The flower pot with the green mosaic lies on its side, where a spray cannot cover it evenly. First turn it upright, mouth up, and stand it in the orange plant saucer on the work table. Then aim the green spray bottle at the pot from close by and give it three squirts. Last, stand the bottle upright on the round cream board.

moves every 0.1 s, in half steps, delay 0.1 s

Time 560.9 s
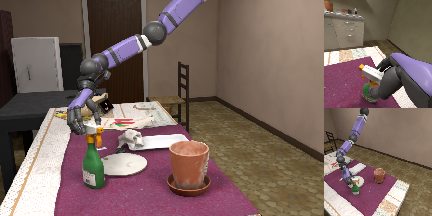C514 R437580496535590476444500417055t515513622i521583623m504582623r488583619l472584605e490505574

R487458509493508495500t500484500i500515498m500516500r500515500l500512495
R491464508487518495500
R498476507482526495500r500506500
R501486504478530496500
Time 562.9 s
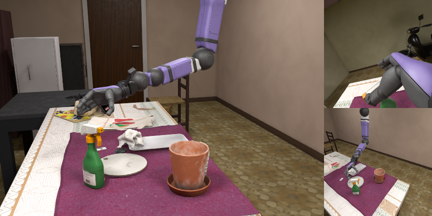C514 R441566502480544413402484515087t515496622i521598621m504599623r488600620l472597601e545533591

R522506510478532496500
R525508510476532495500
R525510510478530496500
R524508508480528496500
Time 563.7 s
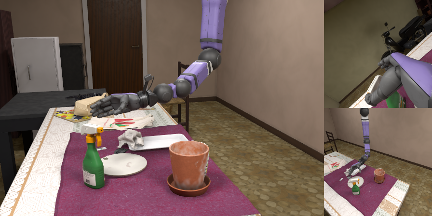C514 R449567506448523418415497553087t515496622i521598621m504599623r488600620l472597601e549533590

R506502503496506498500
hold
R500500500
hold
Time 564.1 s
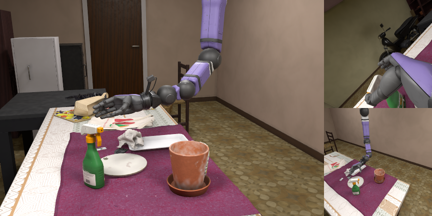C514 R450567507445521419417500556087t515496622i521598621m504599623r488600620l472597601e549533589

hold
R500510500e500510500
R500524500e500526500
R500542500e499540499
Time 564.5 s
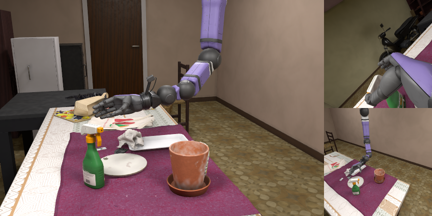C514 R450569507445521419417500556087t515496622i521598621m504599623r488600620l472597601e549535589

R500552500e497544497
R500552500e499544496
R500548500e499542499
R500542500e500542500
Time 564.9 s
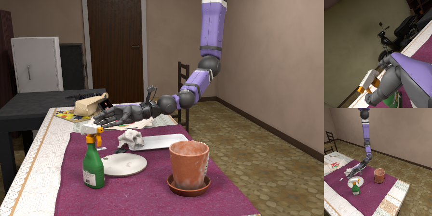C514 R450579507445521419417499556087t515496622i521598621m504599623r488600620l472597601e549544589

R500542500e500542500
R500534500e501542501
R500522500e504536504
R500506500
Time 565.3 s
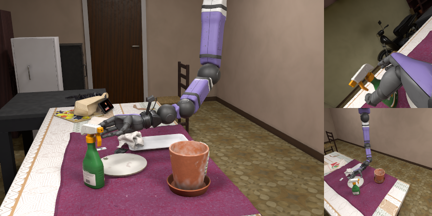C514 R450587507445521419417500556087t515496622i521598621m504599623r488600620l472597601e549553589

hold
hold
hold
hold
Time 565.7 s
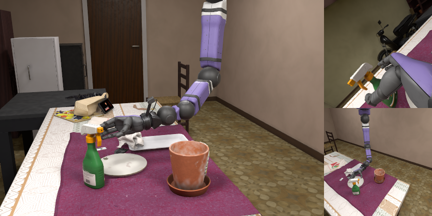C514 R450587507445521419417500556087t515496622i521598621m504599623r488600620l472597601e549553589

R496504496
R491508490
R485510484
R481510482
R480512478
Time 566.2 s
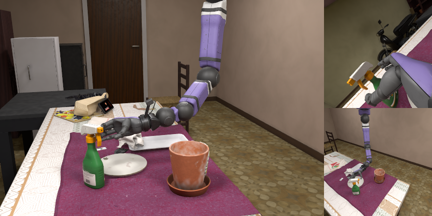C514 R447589504445521419417499556087t515496622i521598621m504599623r488600620l472597601e546553585

R479512473
R480510472
R480508475
R483506478
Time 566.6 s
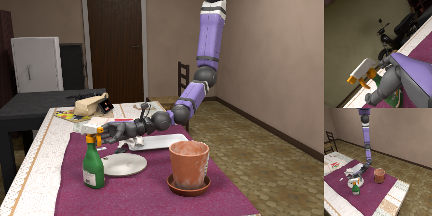C514 R443591499445521419417499556087t515496622i521598621m504599623r488600620l472597601e542551578

R485504481t500504500i500496501m500497500r500496500l500497501
R491500484t500505500i500495501l500496502
R493500490m500496500r500496500l500498501
Rt500504500m500496500r500496500
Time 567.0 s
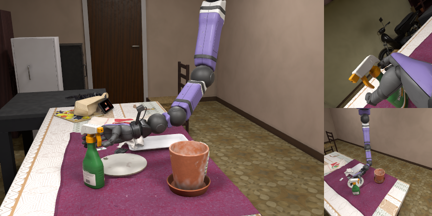C514 R441592495445521419417499556081t515500622i521594622m504597623r488596620l472594602e539550574

Rt500501500i500498501m500501500l500499501
Rt500502500m500498500r500498500
Rt500504500i500488501m500496499r500496500l500496502
Ri500494501m500496500r500496500l500496502
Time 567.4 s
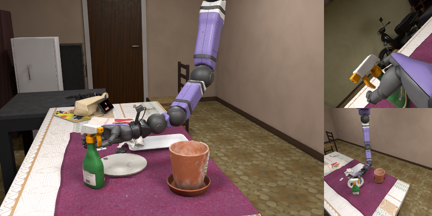C514 R440592495445521419417499556076t515502622i521592622m504595623r488593620l472593603e539550574

Rt500504500i500495501m500496500r500496500l500496502
Rt500503500i500495500m500495500r500496500l500496501
Rt500503500i500497500r500496500l500496501
Rt500503500i500502500m500495500r500496500l500497501
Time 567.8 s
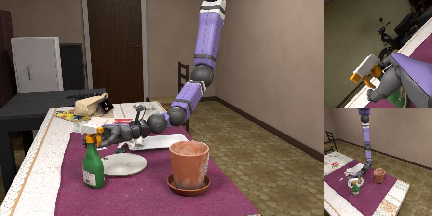C514 R440592495445521419417499556064t515507622i521583623m504589623r488588620l472588605e539550574

Rt500503500i500505500m500495500r500496500l500501500
Rt500503500m500495500r500496500l500501500
Rt500504500i500502500m500495500r500495500l500497501
Rt500504500m500495500r500495500
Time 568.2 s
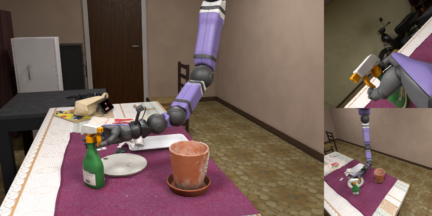C514 R440592495445521419417499556060t515510622i521587623m504583623r488583620l472587605e539550574

Rt500499500i500501500m500498500r500501500l500496501
Rt500504499i500499500r499500500l500497501
Rt500505499m500500499
Rt500506499i500498500m500499499
Rt500504500m500497500r500499500l500499500
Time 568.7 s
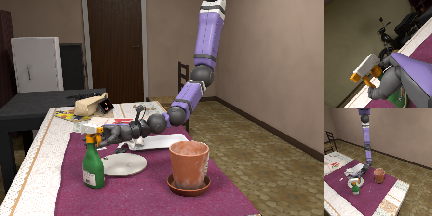C514 R440592495445521419417499556058t515512622i521587623m504583623r487583620l472582606e539550574

Rm500496500
hold
hold
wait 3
R507500493503500506500
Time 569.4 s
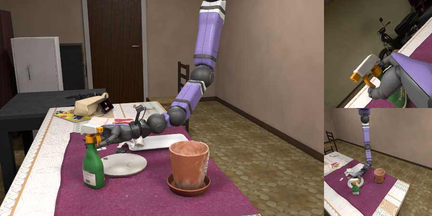C514 R440592495445521419417499556058t515511622i521586623m504582623r487583620l473581606e539550574

R513498488507498510500
R518498484508492512500
R518498487509486513500
R518498487511478515500
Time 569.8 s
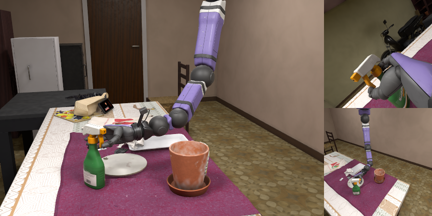C514 R443591493448521417415489551058t515511622i521586623m504582623r487583620l473581606e540550574

R520498487509472516500
R522500491508470517500t499505499i500498500r501499500l500498501
R524502494508472517500
R526502496508472517500
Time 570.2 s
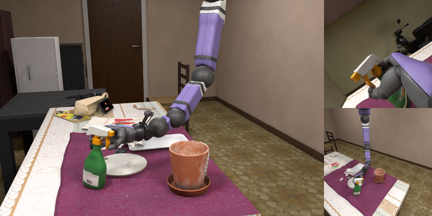C514 R448592490463522410408476532057t515512622i521586623m504582623r488583620l473580607e541551580

R526504498506470519500
R524504503505470520500
R524504505505472520500
R524506505503474519500
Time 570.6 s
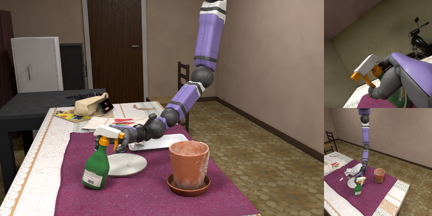C514 R454593490479522405408463512057t515512622i521586623m504582623r488583620l473579607e540552584

R522506507503476516500
R517506506502478514500t500504500m500495500r499500500
R515504508499482511500
R508502506500486508500
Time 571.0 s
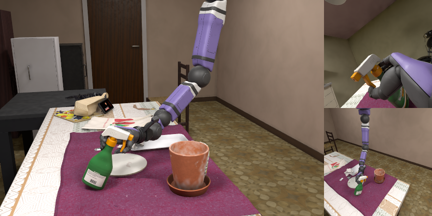C514 R458594491491522403412453498057t515512622i521586623m504582623r487583620l473579607e536551585

R508502506500490506500
R504500502500494503500
R503500500
hold
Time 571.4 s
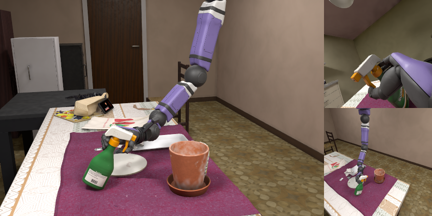C514 R460594492495522402413451494057t514511622i521585623m503582624r487583620l473579607e533551585

hold
Rt502511499i500496501m501495499r500499500
Rt502519497i500492501m501492498r500498500
Rt503525495i500489500m501491498r500497500
hold
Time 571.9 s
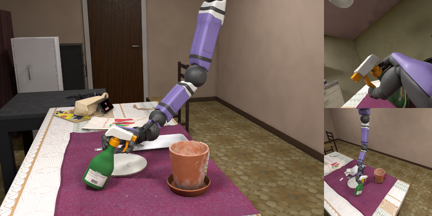C514 R460594492495522402413451494053t514514622i521584623m504581623r487582620l473579607e533551585

Rt504520496i499489500m500491498r500497499
Ri499489500m500490498r500496499l500499500
Rt504517496m500489498
R500500500500500500500i500489499r500497500l500499500
